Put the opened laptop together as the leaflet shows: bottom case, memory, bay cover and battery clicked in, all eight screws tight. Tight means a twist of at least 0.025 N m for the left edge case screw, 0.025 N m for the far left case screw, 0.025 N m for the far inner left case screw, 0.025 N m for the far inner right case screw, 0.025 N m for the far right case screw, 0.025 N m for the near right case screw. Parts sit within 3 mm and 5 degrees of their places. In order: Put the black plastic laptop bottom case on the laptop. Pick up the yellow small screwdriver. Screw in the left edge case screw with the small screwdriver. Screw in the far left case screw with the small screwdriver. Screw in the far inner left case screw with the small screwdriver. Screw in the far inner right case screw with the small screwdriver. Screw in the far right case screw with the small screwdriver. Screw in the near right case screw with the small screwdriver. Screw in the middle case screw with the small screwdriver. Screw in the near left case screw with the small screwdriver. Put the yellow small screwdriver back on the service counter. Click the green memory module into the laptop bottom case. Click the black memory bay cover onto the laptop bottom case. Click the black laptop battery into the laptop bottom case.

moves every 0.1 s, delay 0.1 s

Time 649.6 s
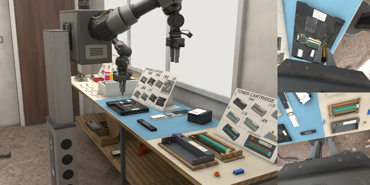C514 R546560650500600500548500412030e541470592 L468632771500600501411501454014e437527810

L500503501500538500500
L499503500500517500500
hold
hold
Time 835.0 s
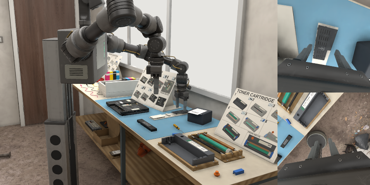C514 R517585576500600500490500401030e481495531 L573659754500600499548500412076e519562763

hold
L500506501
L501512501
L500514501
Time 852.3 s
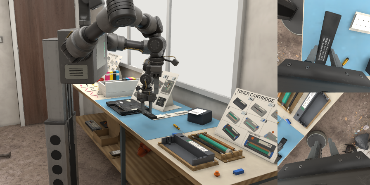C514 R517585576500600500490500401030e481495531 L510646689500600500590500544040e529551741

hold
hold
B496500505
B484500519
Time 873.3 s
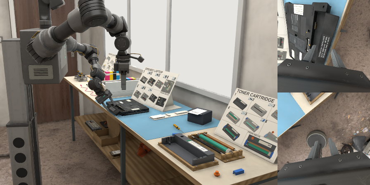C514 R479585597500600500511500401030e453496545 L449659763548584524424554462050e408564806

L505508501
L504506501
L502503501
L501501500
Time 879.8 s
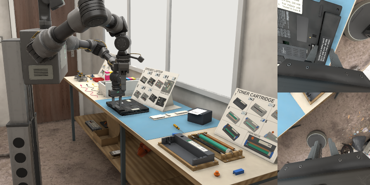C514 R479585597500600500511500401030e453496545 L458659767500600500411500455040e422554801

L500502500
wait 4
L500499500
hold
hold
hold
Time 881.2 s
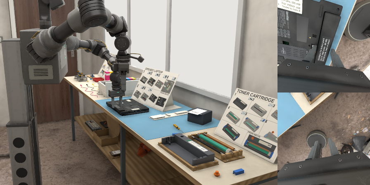C514 R479585597500600500511500401030e453496545 L458658767500600500411500455047e422554801

L500493500
L500499500
hold
L500500500500500500463
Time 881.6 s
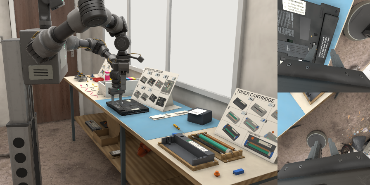C514 R479585597500600500511500401030e453496545 L458654767500600500411500455047e421552802

L500500500
hold
hold
hold
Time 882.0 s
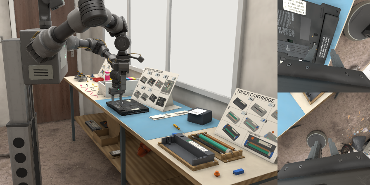C514 R479585597500600500511500401030e453496545 L458654767500600500411500455047e421552802

hold
hold
hold
hold
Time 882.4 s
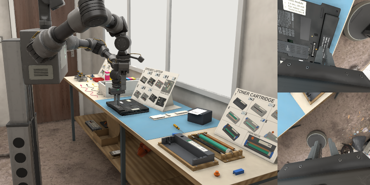C514 R479585597500600500511500401030e453496545 L458655767500600500411500455009e421552802

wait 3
L500503500
L500506500
L499507500
L500506500
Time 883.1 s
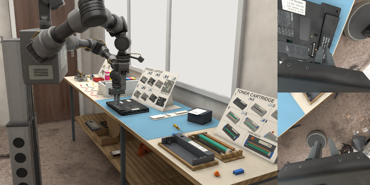C514 R479585597500600500511500401030e453496545 L458656767500600500411500455009e421552802

L500505500
L500505500
L500506501
L500507501
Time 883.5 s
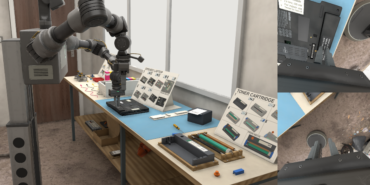C514 R479585597500600500511500401030e453496545 L458658767500600500411500455009e422554802

L500508501
L500509501
L500510501
L500509501
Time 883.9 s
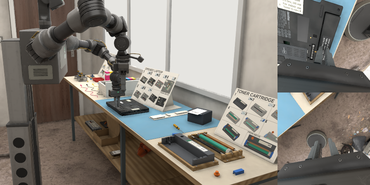C514 R479585597500600500511500401030e453496545 L458659767501600500411500455009e422555801

hold
hold
hold
L500505501500500500500
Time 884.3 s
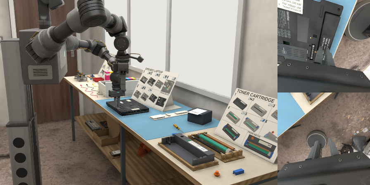C514 R478585597500600500511500401030e453496545 L458659767500600500411500455009e422555801

L500500501500500500540
L500491501500500500540
L500480500500500500540
L500468499500500500532
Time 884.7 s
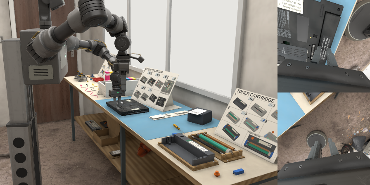C514 R479585597500600500511500401030e453496545 L458658767500600500411500455028e422554801

L500462499
L500462500
L500466500
L500473500e499482502
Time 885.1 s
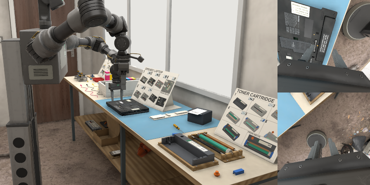C514 R479585597500600500511500401030e453496545 L458644767500600500411500455060e420547804

L500479500
L500486500
L499492500
hold
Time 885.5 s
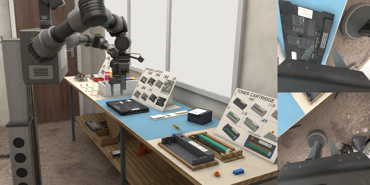C514 R479585597500600500511500401030e453496545 L458635767500600500411500455060e419541805

hold
hold
hold
hold
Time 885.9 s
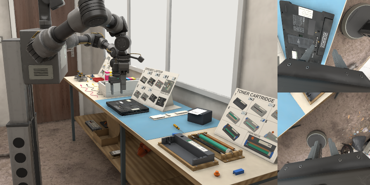C514 R479585597500600500511500401030e453496545 L458634767500600500411500455060e419541805

hold
hold
hold
hold
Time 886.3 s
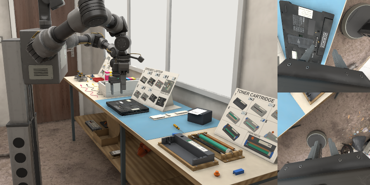C514 R479585597500600500511500401030e453496545 L458634767500600500411500455060e419541805

hold
hold
hold
hold
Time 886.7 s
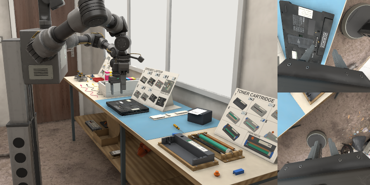C514 R479585597500600500511500401030e453496545 L458634767500600500411500455060e419541805

done
